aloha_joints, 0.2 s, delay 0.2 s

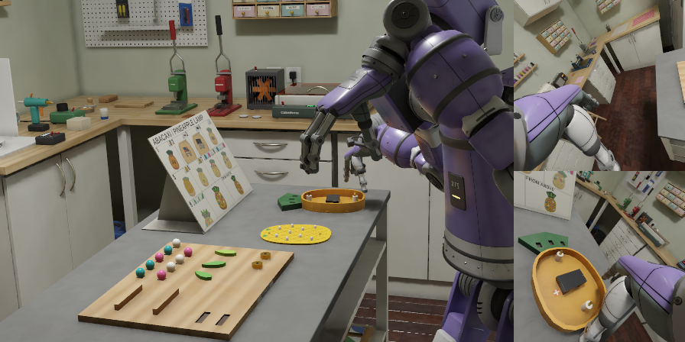R joints -24 16 92 94 29 -70 12, -106 -696 930, -2 -2 -100, -2 -100 2, 71, tips 15 -11 123, 15 105 124, 6 44 74, -10 40 66. L joints 89 52 -34 119 70 -113 48, 427 234 1281, 0 0 -100, -100 0 0, 96, tips 15 12 123, 21 -106 124, 4 -106 125, -13 -107 122. Torso joints 519. Base. Camera 954 1235 1569, -35 -90 -26, -93 37 -4
[1.560, 0.914, -0.592, 2.077, 1.218, -1.981, 0.835, 1.00, 0.015, 0.012, 0.123, 0.021, -0.106, 0.124, 0.004, -0.106, 0.125, -0.013, -0.107, 0.122, -0.425, 0.284, 1.599, 1.646, 0.507, -1.230, 0.218, 0.74, 0.015, -0.011, 0.123, 0.015, 0.105, 0.124, 0.006, 0.044, 0.074, -0.010, 0.040, 0.066, 0.519, 0.000, 0.000, 0.000]

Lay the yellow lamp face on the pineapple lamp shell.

[1.560, 0.914, -0.592, 2.077, 1.218, -1.981, 0.835, 1.00, 0.015, 0.012, 0.123, 0.021, -0.106, 0.124, 0.004, -0.106, 0.125, -0.013, -0.107, 0.122, -0.379, 0.294, 1.482, 1.765, 0.496, -1.319, 0.247, 0.42, 0.015, 0.011, 0.114, 0.015, 0.084, 0.116, 0.006, 0.043, 0.074, -0.010, 0.041, 0.065, 0.519, 0.000, 0.000, 0.000]
